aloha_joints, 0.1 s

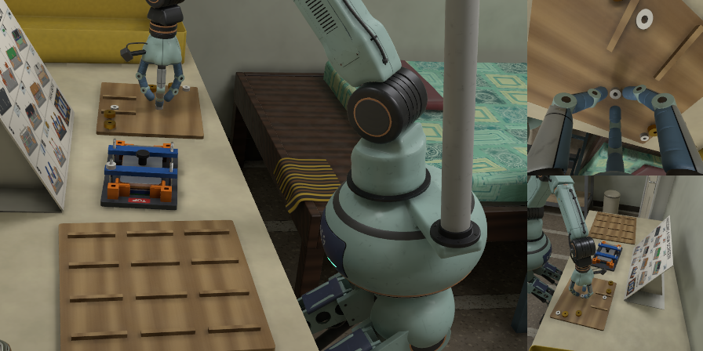R joints 48 29 93 11 51 42, 339 -394 37, 0 0 -100, -11 -99 0, 26, tips 0 -21 147, 18 10 147, -18 11 147. Torso joints 152. Base. Camera 607 1414 837, -25 -85 -47, -97 23 11
[0.841, 0.500, 1.619, 0.188, 0.897, 0.728, 0.18, 0.000, -0.021, 0.147, 0.018, 0.010, 0.147, -0.018, 0.011, 0.147, 0.152, 0.000, 0.000, 0.000]

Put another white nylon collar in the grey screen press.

[0.837, 0.520, 1.631, 0.193, 0.862, 0.724, 0.18, 0.000, -0.020, 0.147, 0.018, 0.010, 0.147, -0.017, 0.010, 0.147, 0.152, 0.000, 0.000, 0.000]
